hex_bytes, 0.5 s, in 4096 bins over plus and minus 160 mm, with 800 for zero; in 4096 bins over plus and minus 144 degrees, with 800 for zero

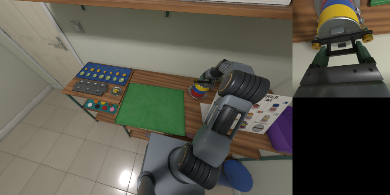R 479 549 559, 5 91 42, -99 0 12, 75. Base. Head 14 55. Camera 744, 0 82 57, 100 0 0

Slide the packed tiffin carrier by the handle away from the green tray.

6F565B8798078038184D8800800800800800
